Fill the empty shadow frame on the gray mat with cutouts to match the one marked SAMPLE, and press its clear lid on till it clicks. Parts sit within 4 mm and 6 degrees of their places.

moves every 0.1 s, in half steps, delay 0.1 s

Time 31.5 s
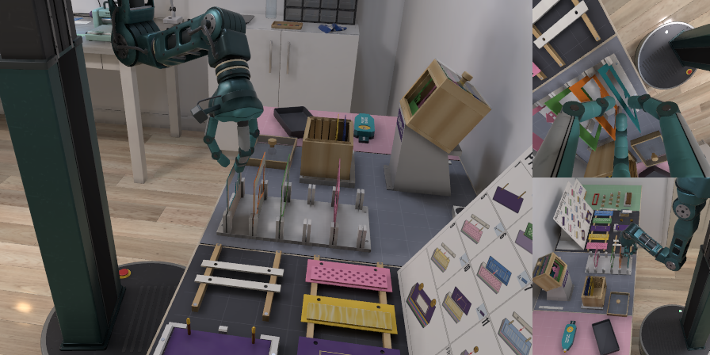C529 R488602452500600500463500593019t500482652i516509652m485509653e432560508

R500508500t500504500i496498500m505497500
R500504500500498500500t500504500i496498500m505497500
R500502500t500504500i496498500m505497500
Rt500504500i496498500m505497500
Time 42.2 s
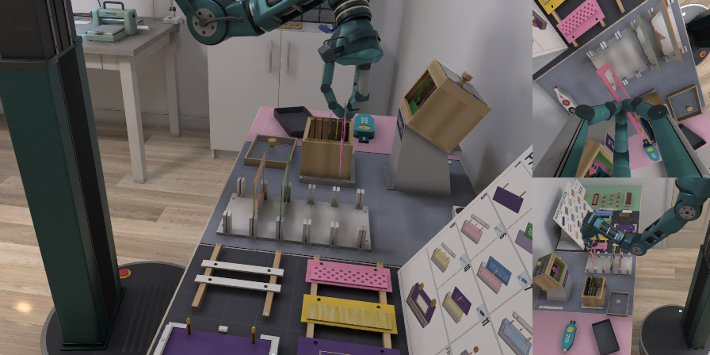C529 R540574461500600500463500593000t500493652i508505652m494503652e476544497

R496494604
R490498603
R487500603501502502500
R487500603502502503500
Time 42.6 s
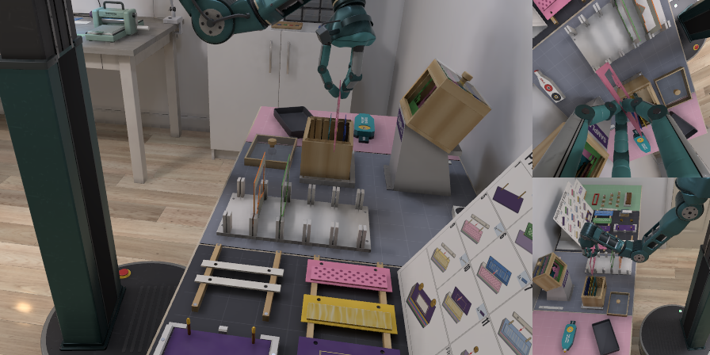C529 R539573483498600499463500593000t500493652i508505652m494503652e475546507

R489502599
R490504589
R491506566
R494508545
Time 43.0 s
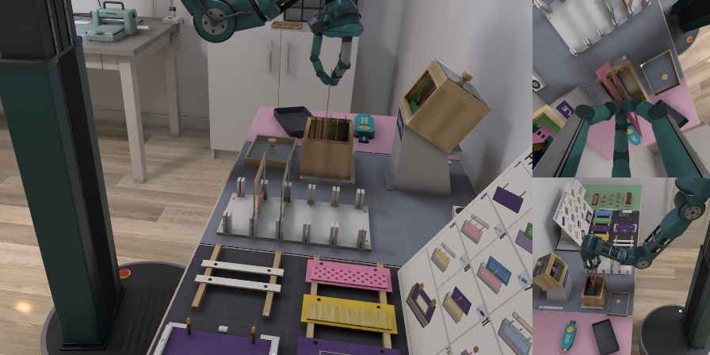C529 R536574502497600500464499593000t500493652i508505652m494503652e473547515

R496508527
R498506516
hold
hold
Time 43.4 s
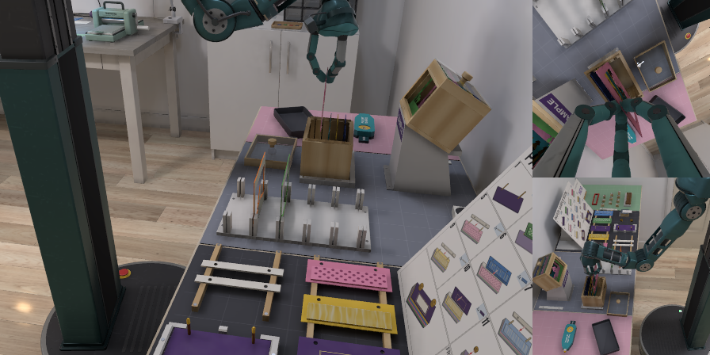C529 R536575507497600500464499593000t500493652i508505652m494503652e473547516

R500500500
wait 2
R500508500
R499516498
R499520498499500498500
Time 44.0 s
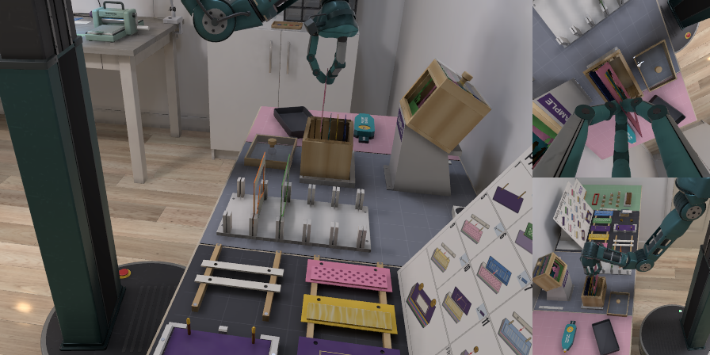C529 R536577507497600500464498593000t500493652i508505652m494503652e472548516

R501520497
R500524500
R500528500
R500540500
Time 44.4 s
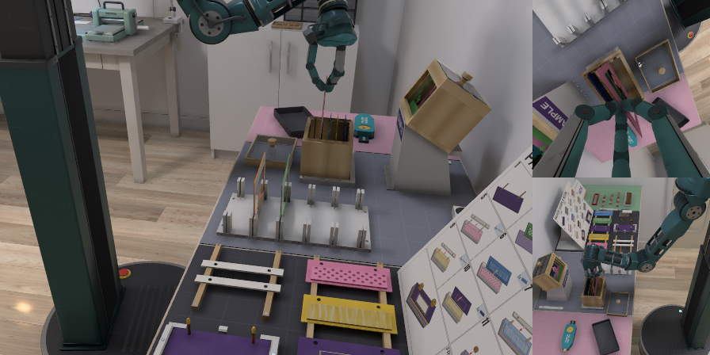C529 R536582507498600500464499593000t500493652i508505652m494503652e470549516

R500554500
R500568500
R500572500
R499564498
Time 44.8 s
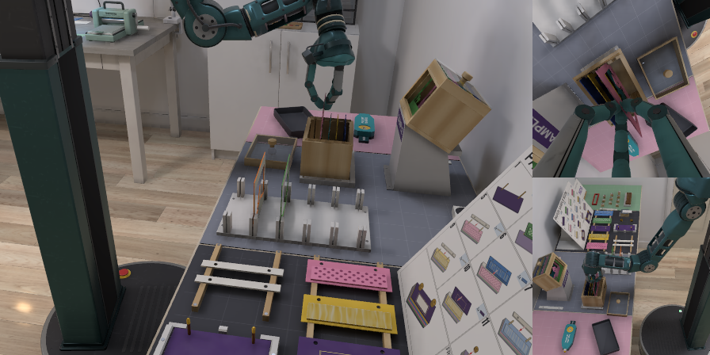C529 R536594507497600500464499593000t500493652i508505652m494503652e467550516

R497552499
R500534500
R500520500
R500508500
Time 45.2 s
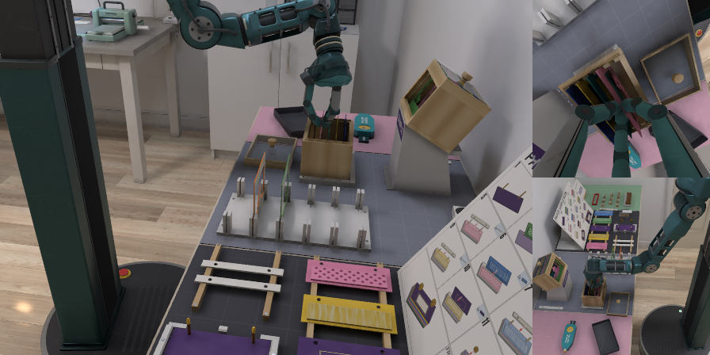C529 R536602507498600500464499593000t500493652i508505652m495503652e465551516

hold
hold
hold
Rt500501500i505503500m501500500
Rt500501500
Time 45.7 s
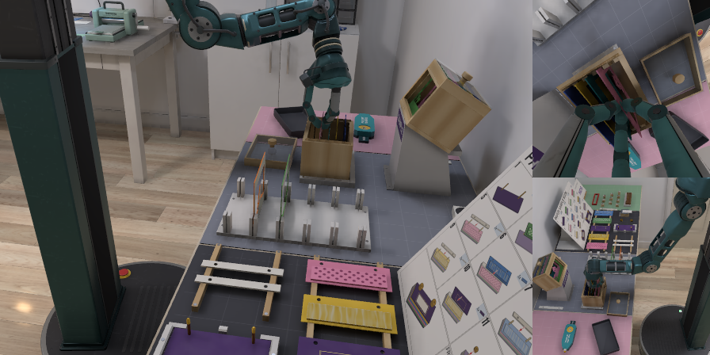C529 R535602507498600500464499593000t500493652i508505652m494503652e465551516

Rt500501500
Rt500501499i505503499
Ri505503500
Ri505503501m500500499
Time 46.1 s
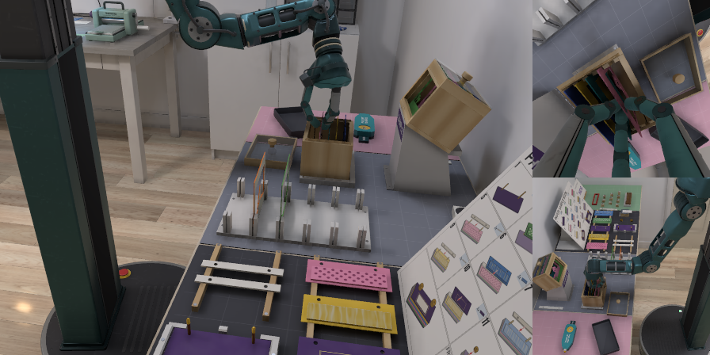C529 R536602507498600500463499593004t500491653i514508652m494503653e465551516

Ri503502501
hold
hold
R503490501t500492500i497498500m490506500
R502478499t500487500i501500500m484509500
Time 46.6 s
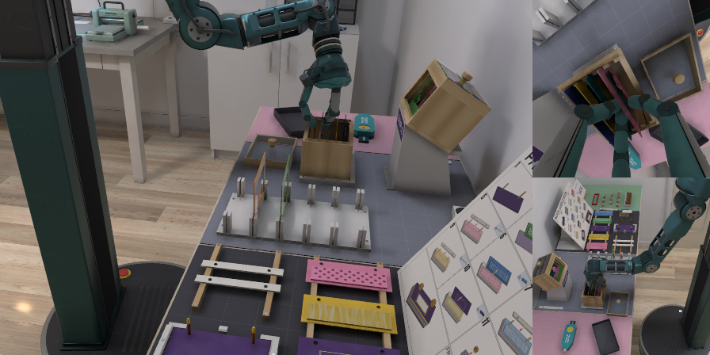C529 R535602507498600500463499593009t500490652i517510653m492504652e465551516

R498462494t500488500m483510500
R494454484t500492501m490506501
R483462456t500498500m499501501
R474478429m503498501
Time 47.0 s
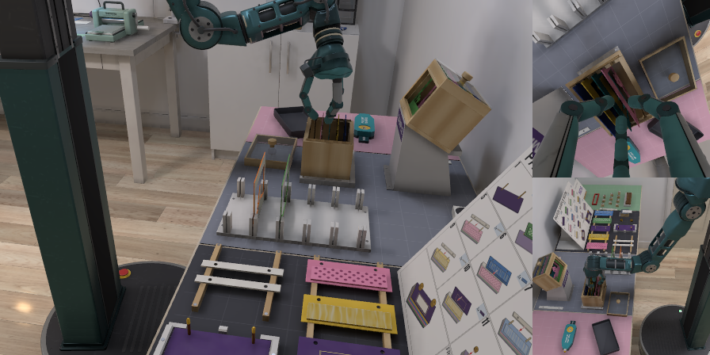C529 R535595505498600500464499593029t500478653i518511653m477513652e465552514

R466492410500500500500m504498500
R466498407
R465502408
R465502408499500498500
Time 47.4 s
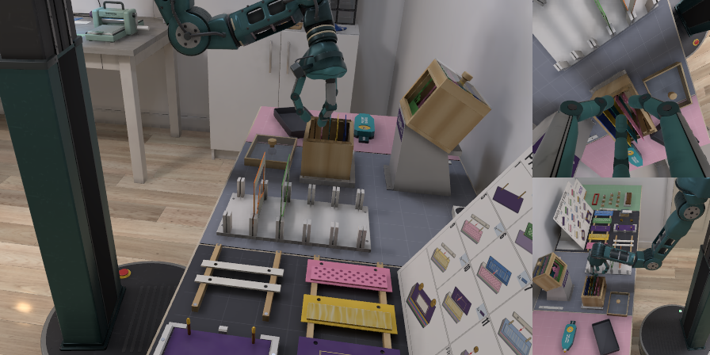C529 R528593487498600500464499593026t500478652i518511653m481511653e459554508

R465502408
R466500410499498498500
R466502410
R466504410
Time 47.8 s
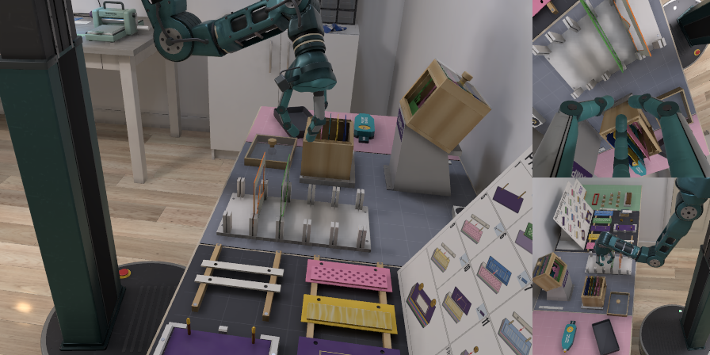C529 R521593468499600500463500593026t500478652i518511653m481511653e454555502

R467512416
R471520425499500498500
R480524446
R488522467
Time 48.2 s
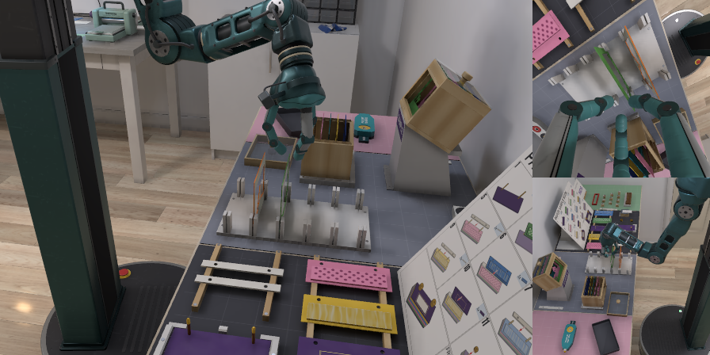C529 R514596452500600500463500593026t500478652i518511653m481511653e452556498

R494516484
R497512492
R499506498
hold
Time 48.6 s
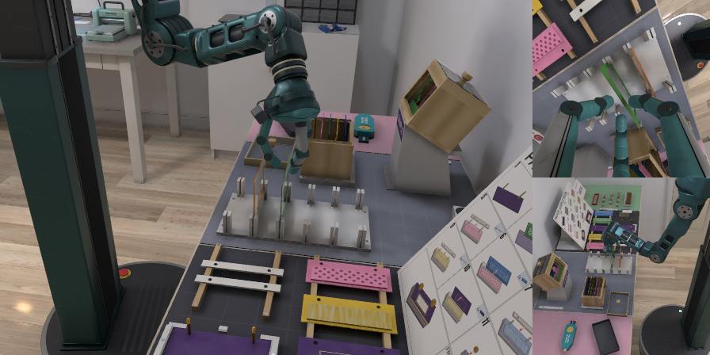C529 R513599448500600500463500593026t500478652i518511653m481511653e451556497

hold
hold
R500508500t500504500i495497500m504497500
R500514500
R500516500t500504500i495497500m505497500
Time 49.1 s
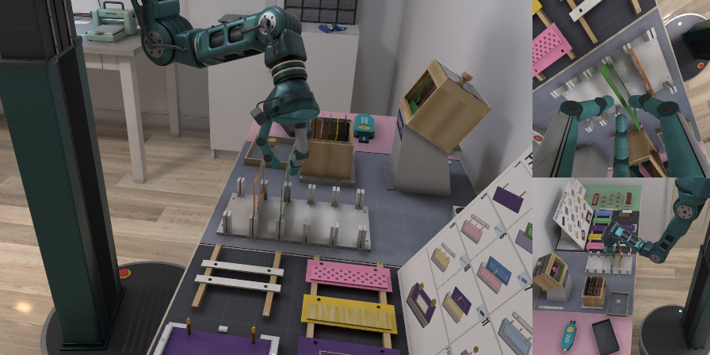C529 R513600448500600500463500593022t500480652i516509653m483510653e451556498

R500512500t500504500i495497500m505497500
R500508500t500504500i495497500m505497500
R500504500t500504500i495497500m505497500
Rt500504500i495497499m505497499
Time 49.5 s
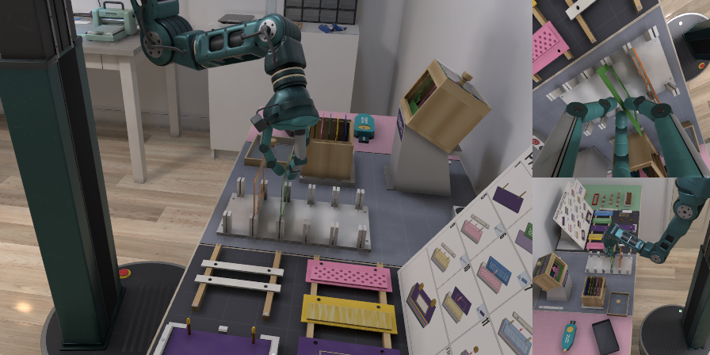C529 R513603448500600500463500593010t500486652i510506653m489506653e450556498

Rt500504500i495497499m505497499
Rt500505500i499499499m501500499
R500498500t500505500
R500490500t500506500
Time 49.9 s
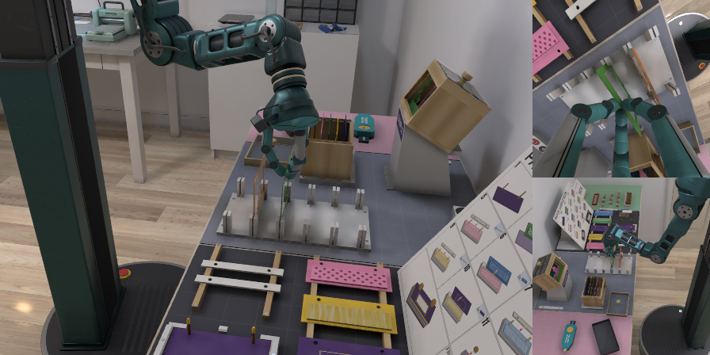C529 R513603448500600500463500593004t500490653i509505653m491505653e450556498

R501480502t500503498i495497497m504498498
R501464502t500508495i486492492m512493494
R500448500t500514491i478488486m519489488
R500428500t500516490i477487484m520489486
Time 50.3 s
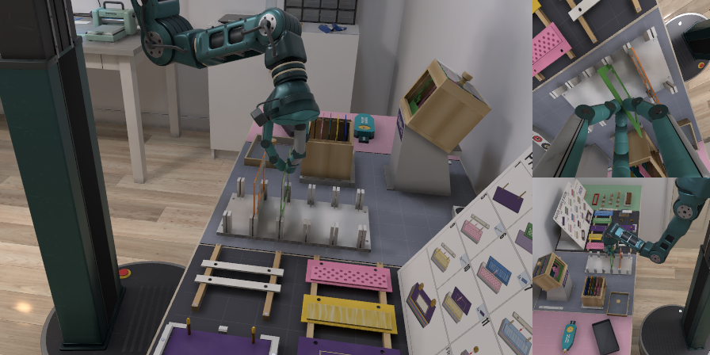C529 R513597449500600500463500593000t500492652i508505653m493504651e451556497

R501416504
R505412521
R507420546499500503500
R510442573501500504500
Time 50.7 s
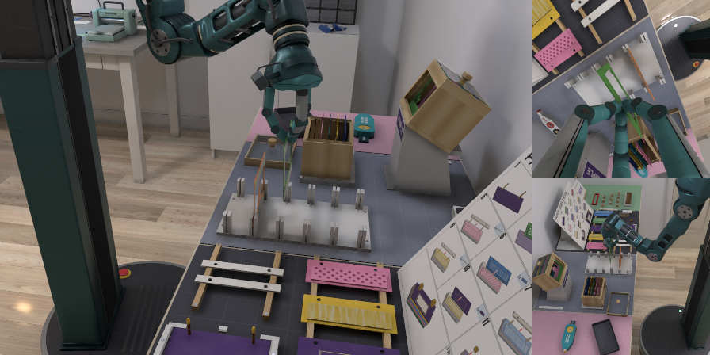C529 R514581451500600500463501593000t500493652i508505652m494503651e456554496

R514466592
R521482602
R525488601502500503500
R531494600
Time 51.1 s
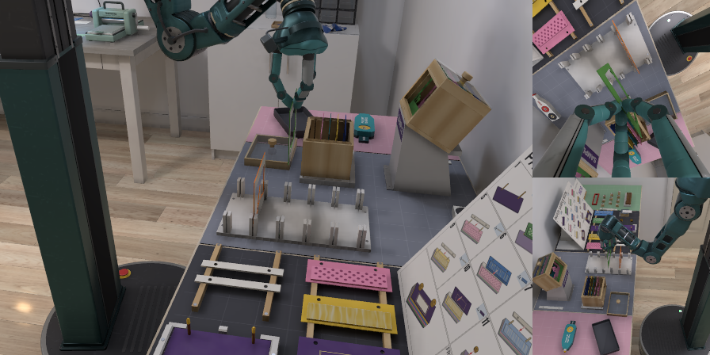C529 R517574470499600499463500593000t500493652i508505652m494503651e460553503

R536498596502502503500
R537500598
R537500598
R535500592501500502500
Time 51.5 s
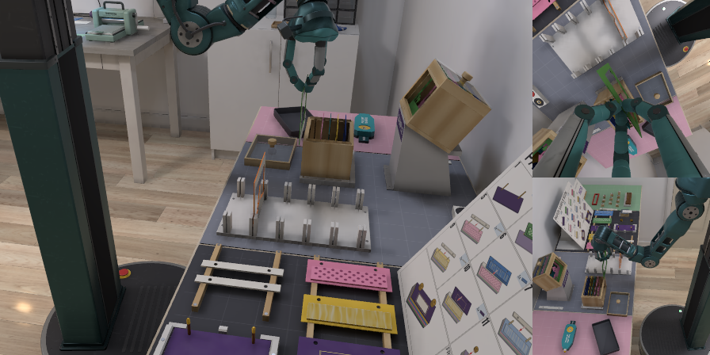C529 R524573490497600500464499593000t500493652i508505652m494503651e465551510

R532502582
R524506564
R515508543
R508508523
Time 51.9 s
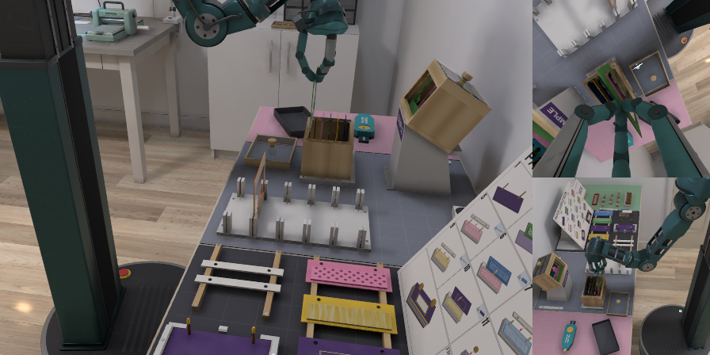C529 R530574505496600500464499593000t500493652i508505652m494503651e470549516

R506506513
hold
hold
R500500500
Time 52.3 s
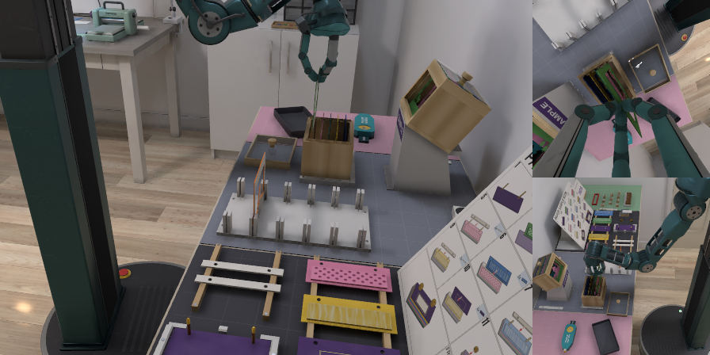C529 R531575508496600500464498593000t500493652i508505652m494503651e470549517

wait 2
R500508500
R502516499498500501500
R502520499
R502520499
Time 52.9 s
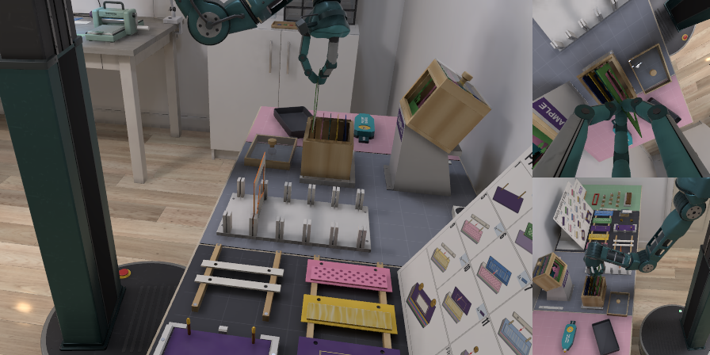C529 R532577508496600500464499593000t500493652i508505652m494503651e469549516

R500524500499498498500
R499530498
R500542500
R500554500
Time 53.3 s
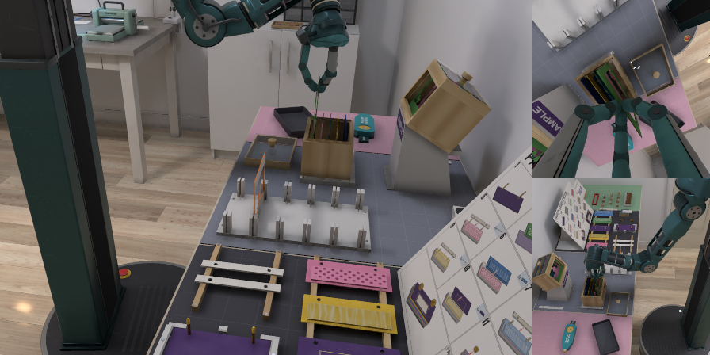C529 R532582508496600499463499593000t500493652i508505652m494503651e467551516

R500566500
R500570500
R497564499
R497552499
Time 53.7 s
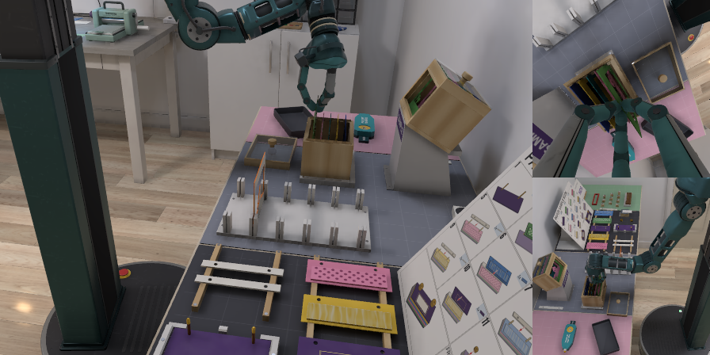C529 R531596508496600499463499593000t500493652i508505652m494503651e463552516

R500534500
R500520500
R500508500
R500504500
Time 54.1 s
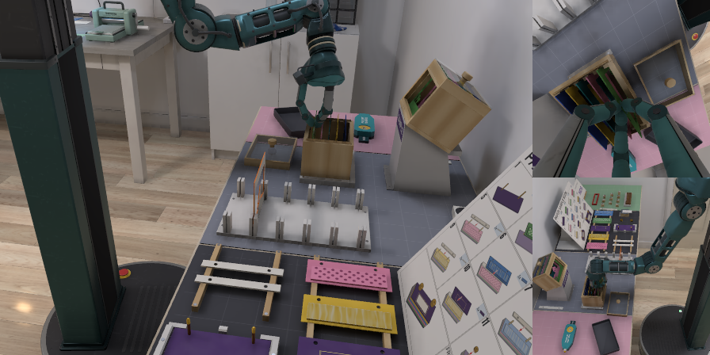C529 R531602508496600499463499593000t500493652i508505652m494503651e462553516

hold
hold
Ri482489488
Ri505503500m516491489
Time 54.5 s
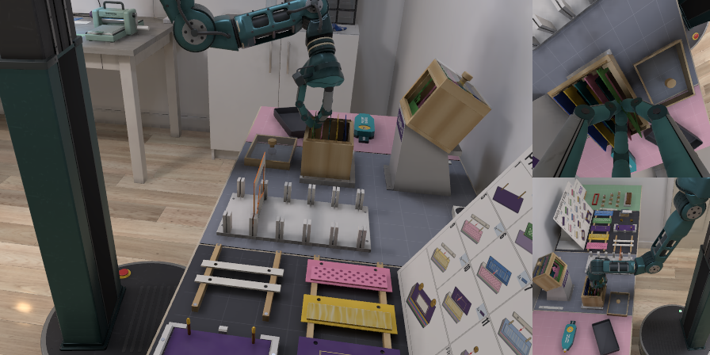C529 R531602508496600499463499593000t500493652i508505652m494503651e462553516

hold
Ri505503500
Ri505503499
Ri505503499
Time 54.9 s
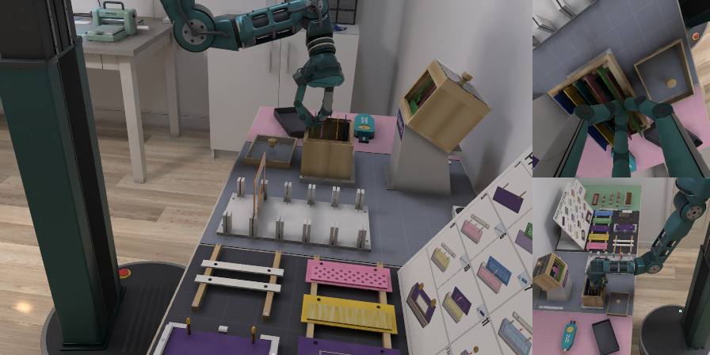C529 R531602508497600499463499593002t500493651i514508652m495503651e462553516

Ri505503500
Ri504502501
hold
hold
R502490499t500488501i497498500m490506502
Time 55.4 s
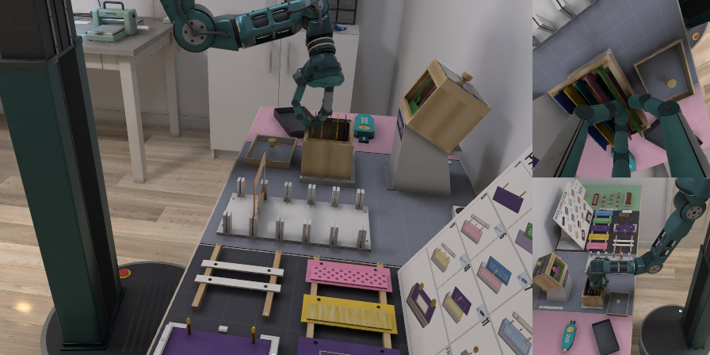C529 R531602508497600499463499593006t500493651i518511652m495503651e462553516

R500478500t500482501i502501500m484509502
R497460502t500482501i504502500m483510502
R490452507500502500500t500487501
R467456520t500495500m495503500
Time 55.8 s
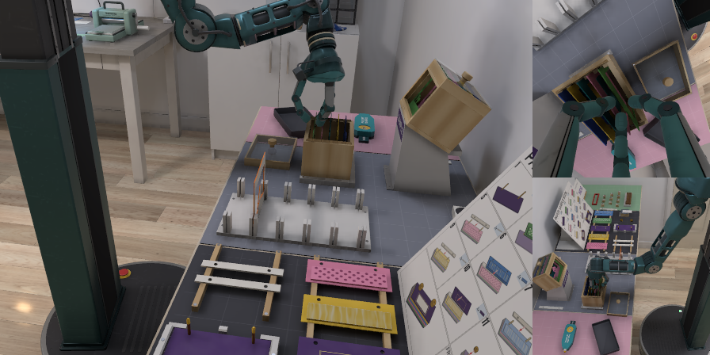C529 R531597508496600499463499593030t500476652i520512652m480511652e462553516

R446470531t500499500
R430486540502500499500t500502500m501500500
R427498542501502497500
R429516541
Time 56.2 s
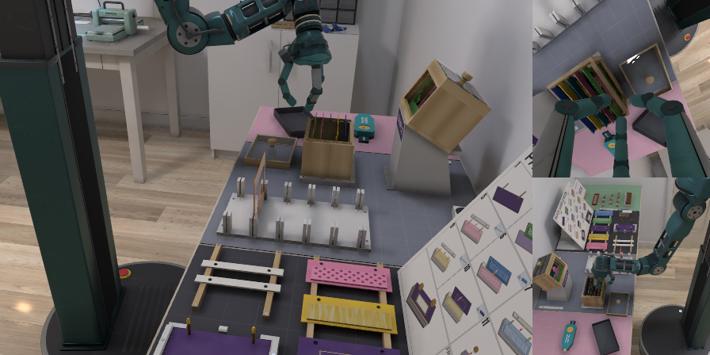C529 R520592514498600500464499593034t500474652i522513652m478513652e453556517

R436532538
R451554528500500500500
R467568520502502499500
R482578510
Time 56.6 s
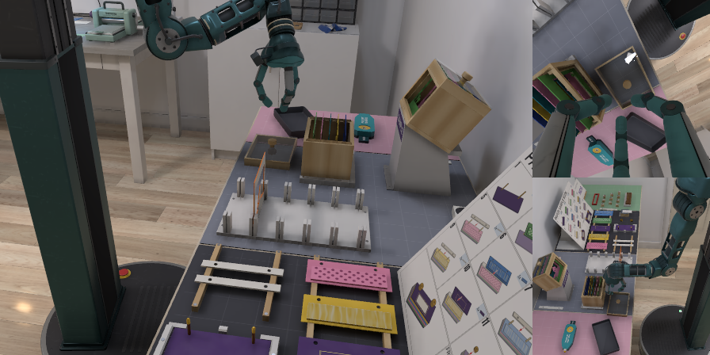C529 R508600521499600499464501593033t500475652i522513652m478513652e442559516

R495578503
R500564500
R500544500
R500526500501500497500
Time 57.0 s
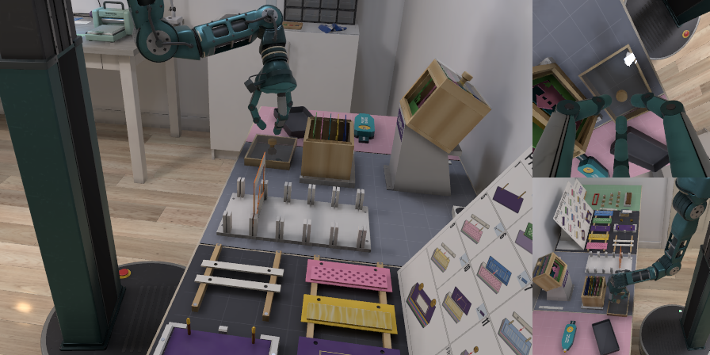C529 R507614522499600500465500594033t500475652i522513652m478513652e440559515

R500514500
hold
hold
hold
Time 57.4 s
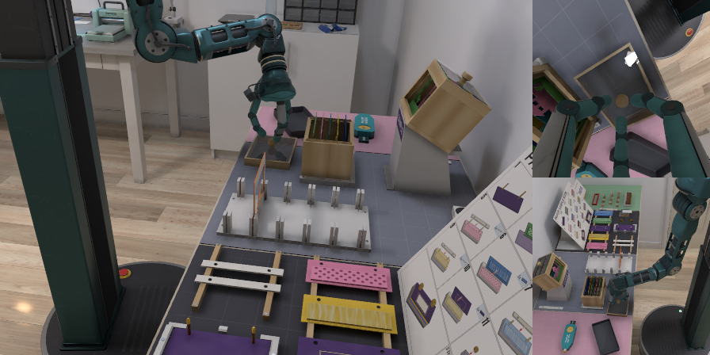C529 R507616522500600500465500594033t500475652i522513652m478513652e439559515

R500514500t500504500i496498500m504498500
R498528501
R498532501t500504500i496498500m504497500
R498524501t500504500i496498500m504497500
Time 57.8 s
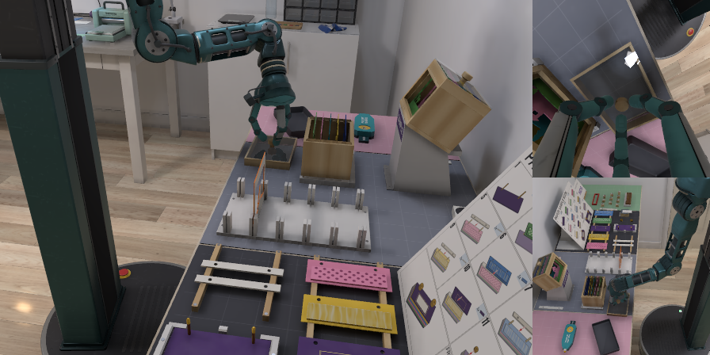C529 R507621522499600500465500594026t500479652i519511652m482510652e439559515

R501516502t500504500i496498500m504497500
Rt500504500i496498500m505497500
R500504500t500499500i499500500m504497500
Rt500499500m505497500
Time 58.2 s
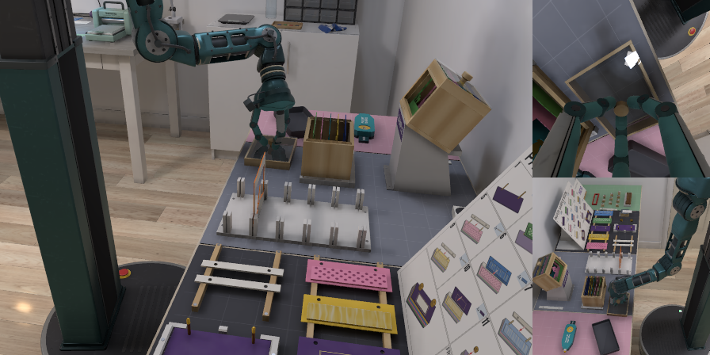C529 R507622523500600500465500594020t500481653i516510653m486508653e439559515

R500504500t500506498i493496497m506496497
R499502498t500514494i483490491m516491490
R499492498t500521489i474485483m524486482
R499478498t500522488i473485481m525486481
R500460500i474485482m524486483
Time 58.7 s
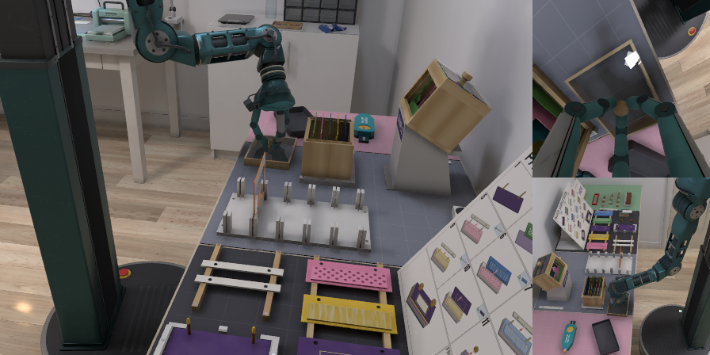C529 R507622523500600500465500594015t500483652i515509652m488507651e439559515

R500446500t500521489
R500426500
R502410499m523487484
R509396496500498500500
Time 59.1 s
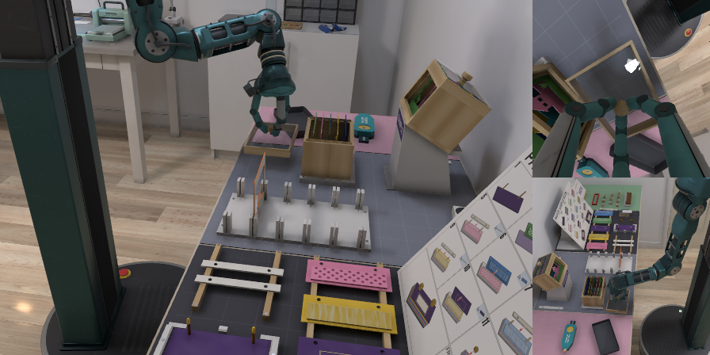C529 R507609523500600500465500594015t500483652i515509652m488507651e440559516

R520396491
R548414478
R574440467498498501500
R594468456
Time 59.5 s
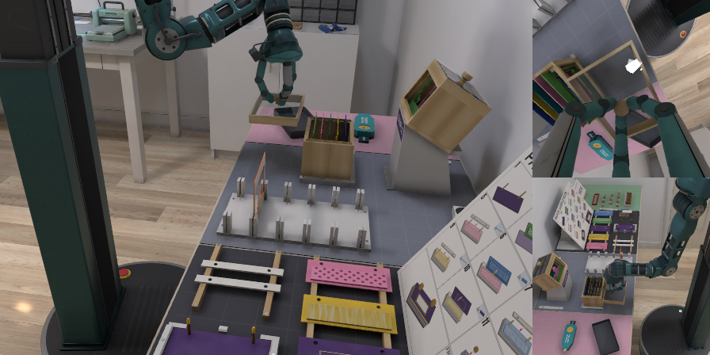C529 R513590519500600500464500593015t500483652i515509652m488507651e451557518

R600490452
R592504455
R578508462
R554510473499498498500
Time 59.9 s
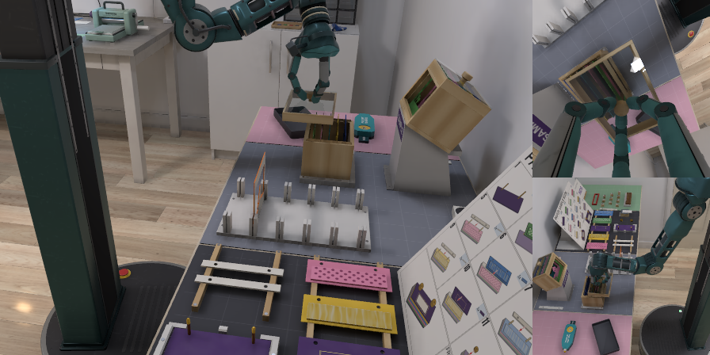C529 R532588510499600500464500593015t500483652i515509652m488507651e466551517

R537508483
R520508491
R511504495
R503504498
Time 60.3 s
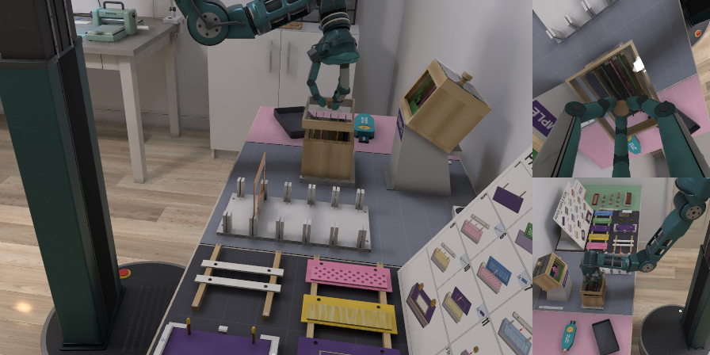C529 R539590507499600499463500593015t500483652i515509652m488507651e470549516

hold
hold
Rt500521488i473485482m523488485
hold
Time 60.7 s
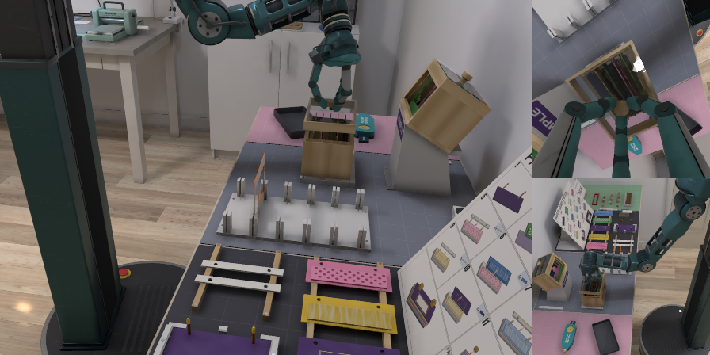C529 R540590506500600499463501593015t500483652i515509652m488507651e470549516

R499506503499498498500
R498514504496498498500
R497522502494498499500
R498526501
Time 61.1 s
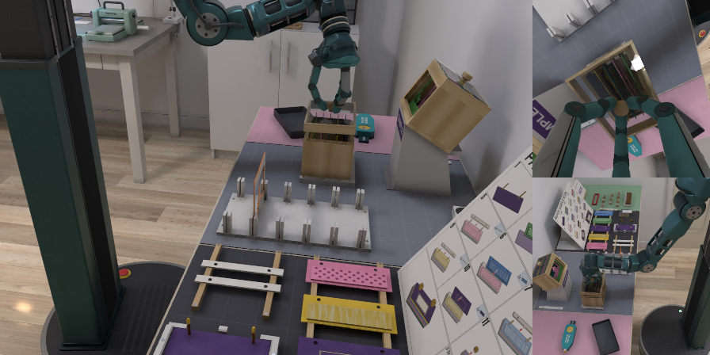C529 R539593507500600497462503592015t500483652i515509652m488507651e468550516

R498524501
R500522500
R500518500
R500516500
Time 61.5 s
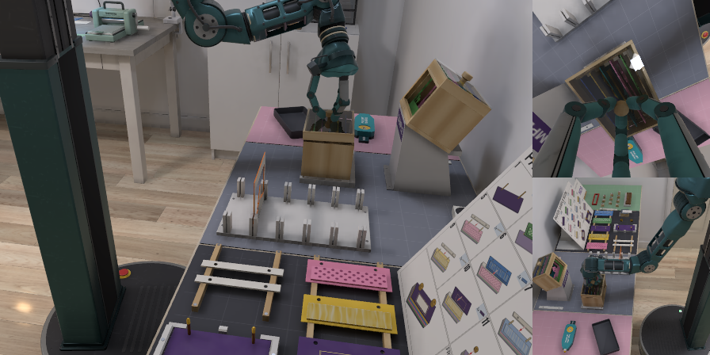C529 R540597507500600496461503592015t500483652i515509652m488507652e468550516

R498518501
R498522501
R498528501m523488485
R498534501t500521489i474485483m524486483
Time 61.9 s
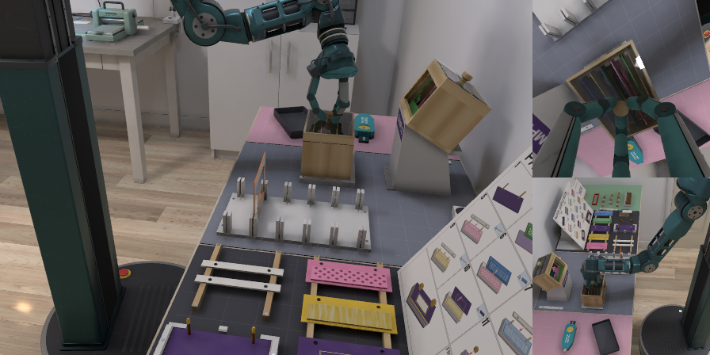C529 R540598507501600497461504592015t500483652i515509651m488507651e468550516

hold
R498528501
R498518501
R498508501
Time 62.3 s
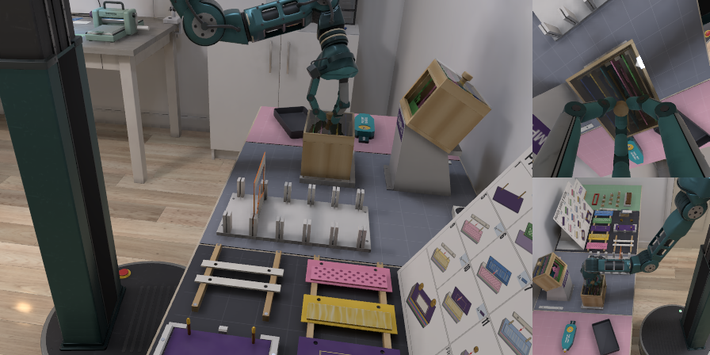C529 R540598507501600497461504592015t500483652i515509651m488507651e468550516

R498500501
R498492501
R497488502
R498486501499500498500
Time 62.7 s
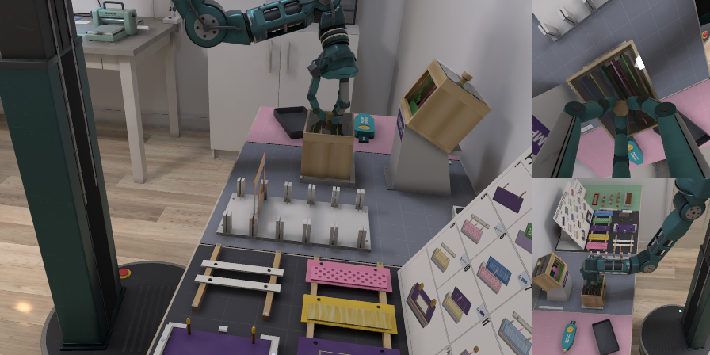C529 R540597507500600497461503592015t500483652i515509652m488507651e468550516

R500488500
R500490500
hold
hold
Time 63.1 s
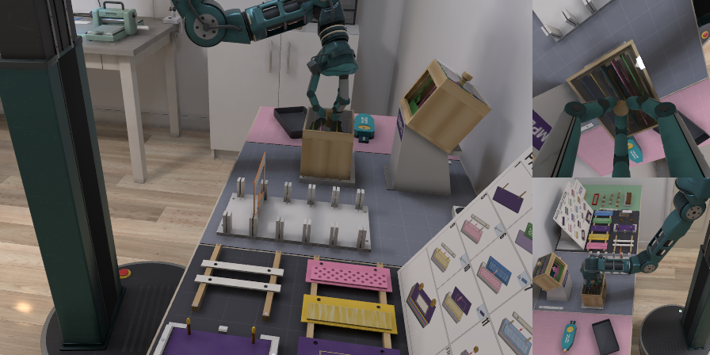C529 R539596507501600496461504592015t500483652i515509652m488507651e468550516

hold
hold
R500504500
R500508500
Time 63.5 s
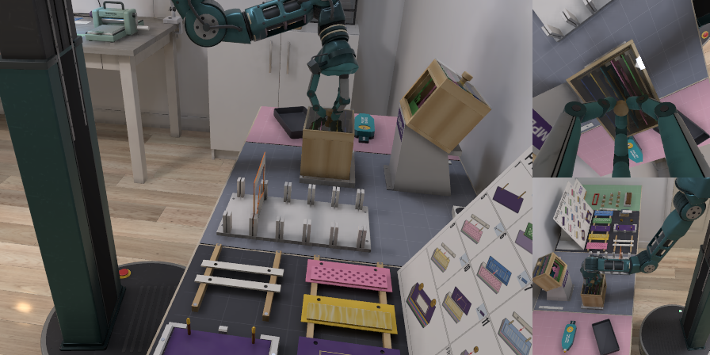C529 R540596507501600496461504592015t500483652i515509652m488507651e468550516

R500508500
R500504500
hold
R497496499
